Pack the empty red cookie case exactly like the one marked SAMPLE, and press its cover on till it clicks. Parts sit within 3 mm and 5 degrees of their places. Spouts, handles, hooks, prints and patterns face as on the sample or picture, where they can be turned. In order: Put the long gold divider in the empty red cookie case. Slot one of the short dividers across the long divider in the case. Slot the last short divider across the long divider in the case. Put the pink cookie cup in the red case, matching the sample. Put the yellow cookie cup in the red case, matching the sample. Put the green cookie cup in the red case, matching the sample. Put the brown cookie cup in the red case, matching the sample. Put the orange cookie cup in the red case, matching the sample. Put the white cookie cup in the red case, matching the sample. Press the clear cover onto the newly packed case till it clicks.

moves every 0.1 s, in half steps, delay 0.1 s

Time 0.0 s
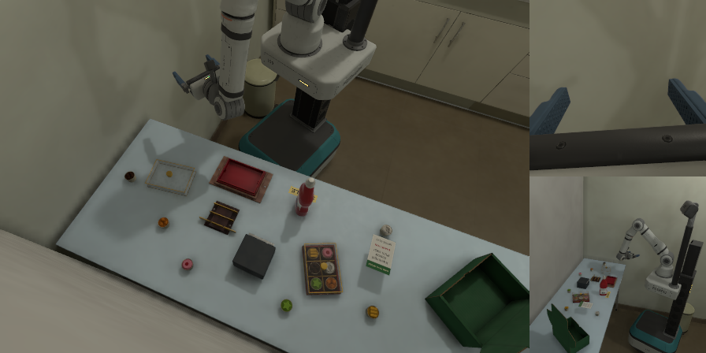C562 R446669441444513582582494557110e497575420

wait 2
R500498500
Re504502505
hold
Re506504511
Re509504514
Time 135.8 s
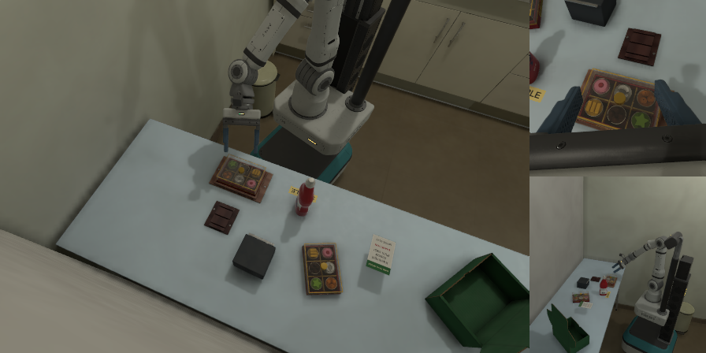C562 R487696375496566425400500504080e548597459

done
